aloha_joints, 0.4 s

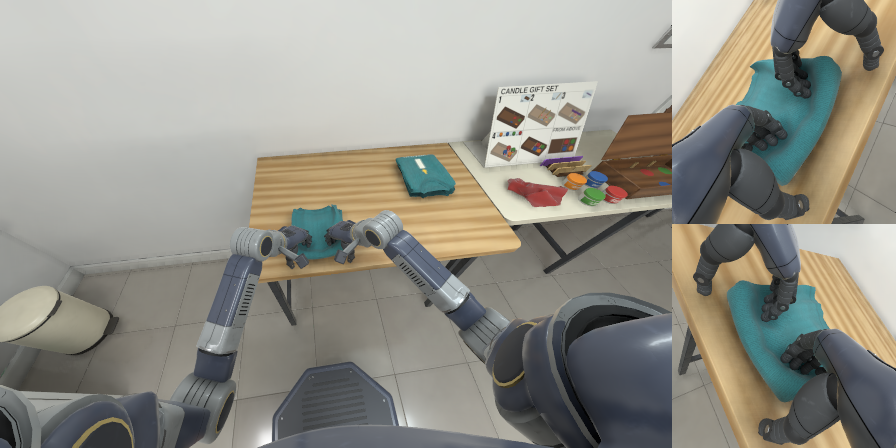R joints 47 30 -77 98 30 -66 1, 477 -75 823, 0 1 -100, 82 57 1, 70, tips 15 4 124, 21 89 125, 4 89 125, -12 90 121, -27 91 108. L joints 9 14 -28 97 16 -73 -14, 481 50 822, 1 0 -100, -82 57 -1, 70, tips 15 -5 124, 21 -89 125, 3 -89 125, -13 -90 122, -28 -91 108. Torso joints 585. Base. Head -8 52. Camera 106 -11 1439, 61 -8 -79, -14 -99 0
[0.158, 0.253, -0.493, 1.687, 0.276, -1.271, -0.236, 0.73, 0.015, -0.005, 0.124, 0.021, -0.089, 0.125, 0.003, -0.089, 0.125, -0.013, -0.090, 0.122, -0.028, -0.091, 0.108, 0.825, 0.515, -1.343, 1.714, 0.520, -1.155, 0.010, 0.73, 0.015, 0.004, 0.124, 0.021, 0.089, 0.125, 0.004, 0.089, 0.125, -0.012, 0.090, 0.121, -0.027, 0.091, 0.108, 0.585, 0.000, 0.000, 0.000, -0.137, 0.908]

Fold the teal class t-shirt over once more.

[0.157, 0.256, -0.493, 1.682, 0.277, -1.275, -0.236, 0.72, 0.015, -0.005, 0.124, 0.022, -0.089, 0.126, 0.004, -0.088, 0.125, -0.013, -0.090, 0.122, -0.028, -0.091, 0.108, 0.819, 0.520, -1.342, 1.707, 0.525, -1.160, 0.011, 0.72, 0.015, 0.004, 0.124, 0.021, 0.089, 0.126, 0.005, 0.088, 0.125, -0.012, 0.090, 0.121, -0.027, 0.091, 0.108, 0.585, -0.017, 0.000, 0.000, -0.137, 0.908]
